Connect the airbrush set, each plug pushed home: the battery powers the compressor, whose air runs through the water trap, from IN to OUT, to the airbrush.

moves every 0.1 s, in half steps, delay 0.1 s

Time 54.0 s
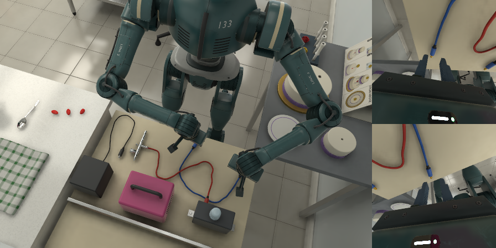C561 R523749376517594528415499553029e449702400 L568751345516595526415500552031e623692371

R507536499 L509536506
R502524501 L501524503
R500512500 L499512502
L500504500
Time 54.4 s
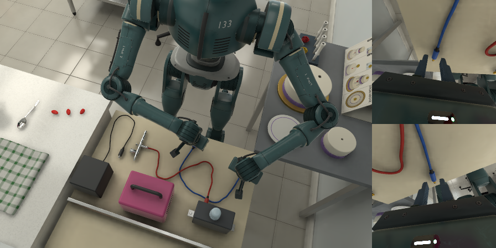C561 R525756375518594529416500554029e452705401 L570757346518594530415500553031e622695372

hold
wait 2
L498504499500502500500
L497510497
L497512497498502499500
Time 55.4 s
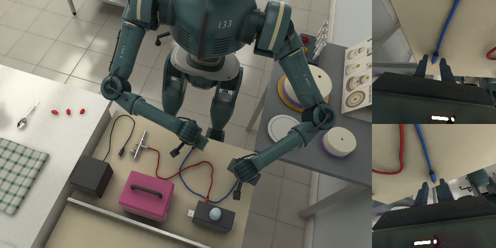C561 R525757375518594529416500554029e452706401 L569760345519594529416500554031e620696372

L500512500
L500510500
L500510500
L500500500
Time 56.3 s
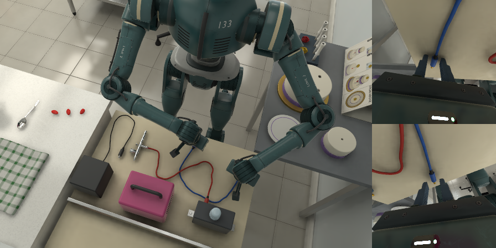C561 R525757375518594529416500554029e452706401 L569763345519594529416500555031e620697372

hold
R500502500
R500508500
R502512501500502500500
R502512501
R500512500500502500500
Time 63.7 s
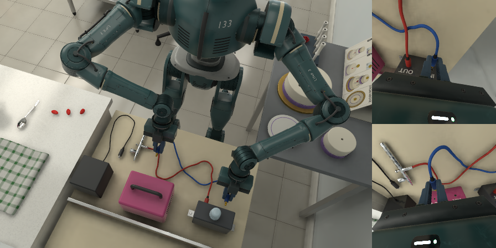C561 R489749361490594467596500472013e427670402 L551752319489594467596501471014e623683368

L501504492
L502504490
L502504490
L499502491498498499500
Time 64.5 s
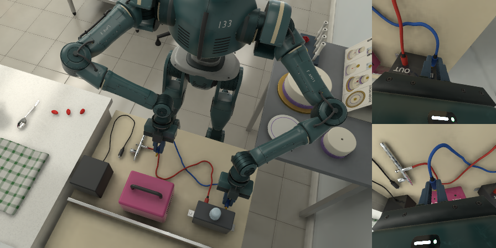C561 R489749361490594467596500472013e427670402 L551753314490594467596500471014e621683367

L496500490497500501500
L497500490
L497500490497500501500
L498500488
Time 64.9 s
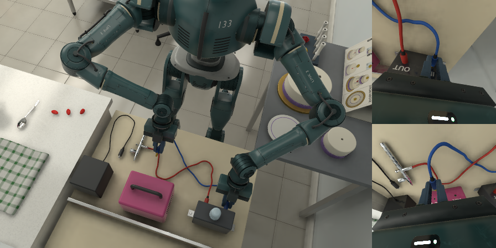C561 R489748361490594467596500472013e427670402 L551753313490594466596500471014e620683367

L497500486497500501500
L496500483
L497500481
L497500481
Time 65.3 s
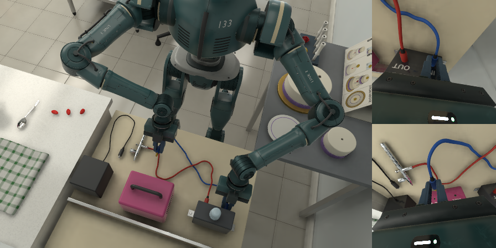C561 R489748361490594467596500472013e427670402 L550753311490594466596500471014e619684366

L496500477
L495500474
L494502472
L493500474
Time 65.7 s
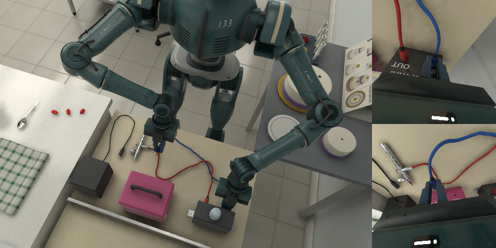C561 R489748361490594467596500472013e427670402 L550753310490594467596500471014e618684366

L493502469
L493502465493498501500
L500504496500500500500
hold
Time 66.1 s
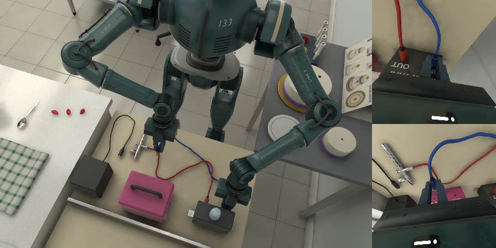C561 R489748362490594467596500472013e427670402 L550753310491594468596500471014e617684365

hold
hold
hold
hold
L498504499
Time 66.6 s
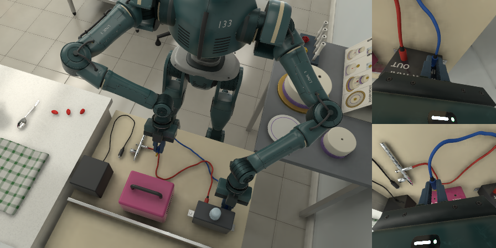C561 R489748361490594467596500472013e427670402 L550753310490594468596500471014e617684365

L499504502
L500504504
hold
hold
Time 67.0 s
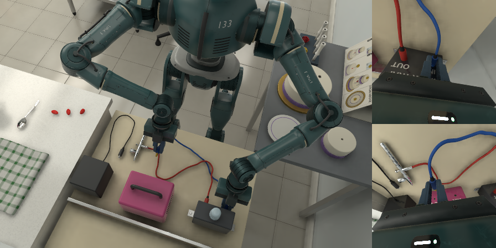C561 R489749361490594467596500472013e427670402 L550753310490594468596500471014e618684366

L500500500500500500500
hold
hold
hold
L500500500500500500517
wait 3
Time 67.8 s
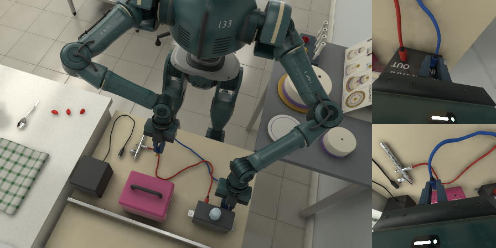C561 R489749361490594467596500472013e427670402 L550753310490594467596500471023e618684366

hold
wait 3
L501496503
L502488505
L503472508
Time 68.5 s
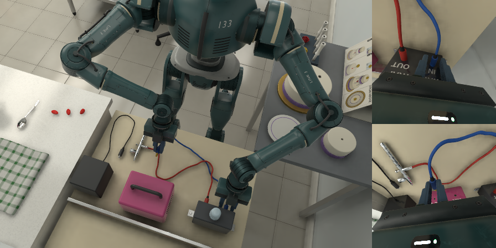C561 R489749361490594467596500472013e427670402 L550753310490594467596500471031e618684366

L504452510
L501432513502500501482
L499416513
L489412511505498504474
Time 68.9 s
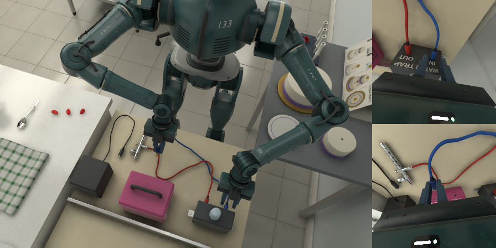C561 R489749361490594467596500472013e427670402 L550743312490594468596500471026e621679366

L470414505510496508500
L446420500514496512500
L421428492518494518500
L399442487521492524500
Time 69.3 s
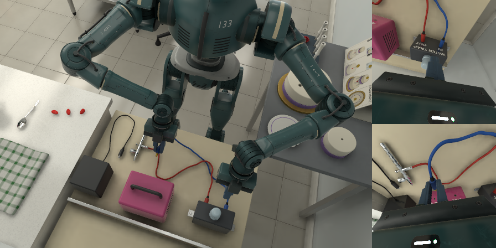C561 R489749361490594467596500472013e427670402 L544724314485595473596508473000e619673364

L386458484523490529500
L382480482524490531500
L380504481524490531500
L385526481522490531500
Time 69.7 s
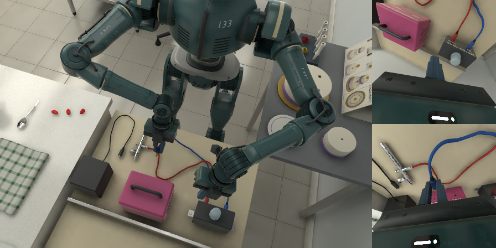C561 R489749361490594467596500472013e427670402 L521715311467594489593531483000e602672358

L395544483518492529500
L413554486515492526500
L437556490510494519500
L460550492505496513500
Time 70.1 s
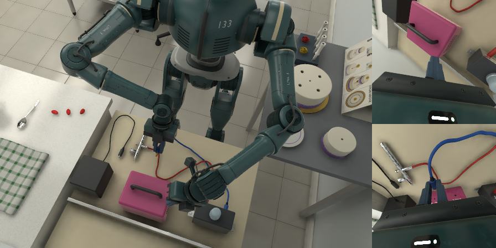C561 R489749361490594467596500472013e427670402 L498722308448585501585552495000e583680357

L480538496
L494524498
hold
hold
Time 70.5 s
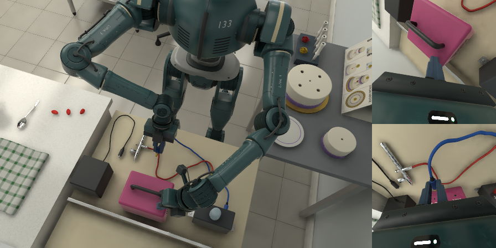C561 R489749361490594467596500472013e427670402 L492730307443582503582557498000e576684359

hold
R504502495 L501508498
R509502489 L501516498
R516504476 L501522498499500502500
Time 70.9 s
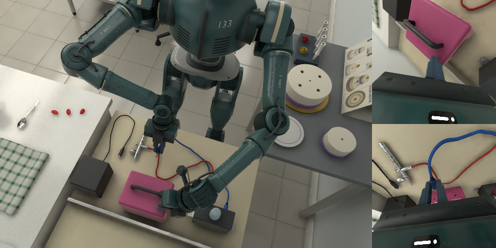C561 R489749360490594467596500472013e428670401 L492732307443582502582557498000e576685359

R520506467 L502522496
R525508460500498500500 L501524498
R528510453 L501530498
R530510447 L501534498
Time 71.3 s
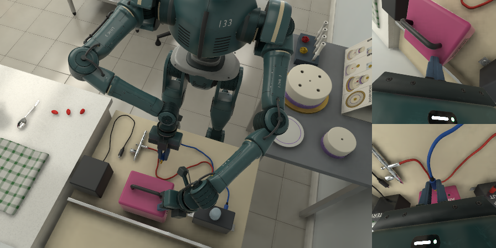C561 R494750353491594467596500473013e433671398 L492733307441581502581559497000e576686360

R527510449 L501536498
R525508454 L501538498
R520508461
R515508469500498500500
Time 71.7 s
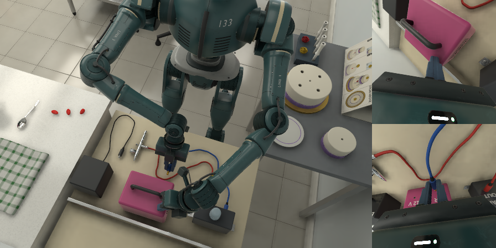C561 R501751344491594467596500473013e442674393 L492733307441580502580559497000e576687360

R509506478
hold
hold
hold
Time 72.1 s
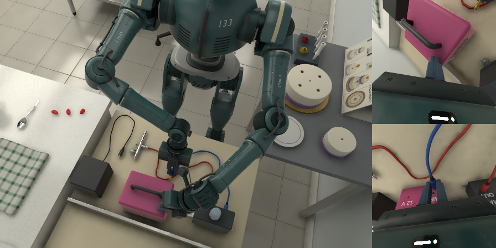C561 R502752341491594467596500473013e445675392 L492733307440580502580560497000e576687360

R498502495
hold
R497504492
R496504490
hold
R500504496
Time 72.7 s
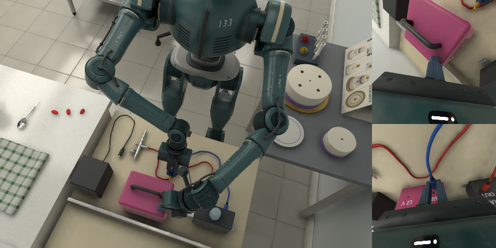C561 R502752340491594467596500473013e445675392 L492733307440580502580560497000e576687360

hold
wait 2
R498504495
R494506493
R490506492
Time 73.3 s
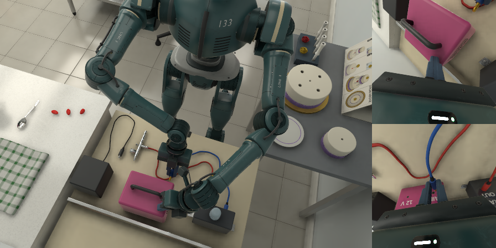C561 R502752340491594467596500473013e445675392 L492733307440580502580560497000e576687360

R490506492
R490506492
R490508492
R490508492
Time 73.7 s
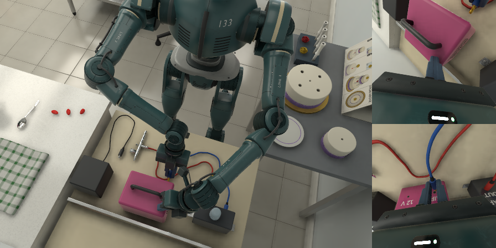C561 R500753339491594467596500473013e445675392 L492733307441580502580560497000e576687360

R490506494503500499500
R490506492
R492506488
R495506485
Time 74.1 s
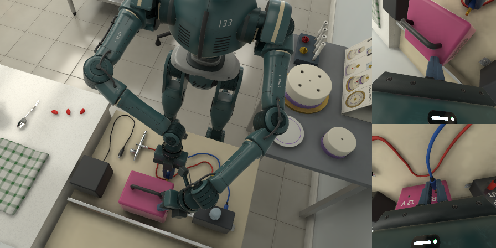C561 R499754338491594467596500473013e444675393 L492733307441580502580560497000e576687360

R497506486
R497504486
R495504485
R495504485498500499500
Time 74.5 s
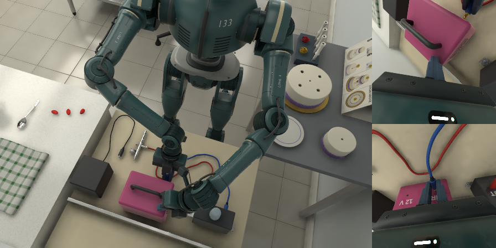C561 R498754336491594467596500473013e444676392 L492733307441580502580560497000e576687360

R495504485497500501500
R496504483497500501500
R494504483497500501500
R495504481
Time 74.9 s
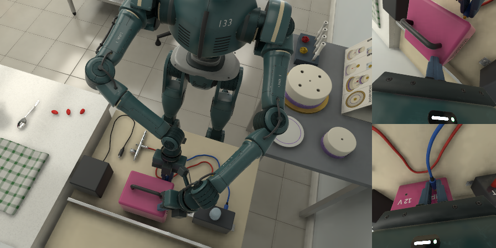C561 R497754334491594466596500473013e445676392 L492733307441580502580559497000e576687360

R495504481
R494504478
R493504474
R492504471496500500500
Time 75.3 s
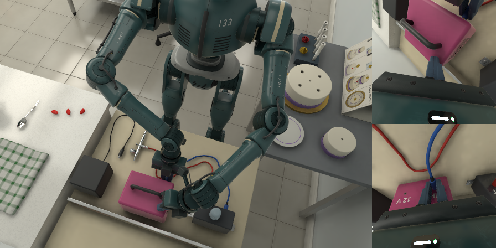C561 R497754333491594467596500473013e446676392 L492733307441580501580559497000e576687360

R492504471
R491504470
R490504466
R499506493500500500500 L499508493502500501500
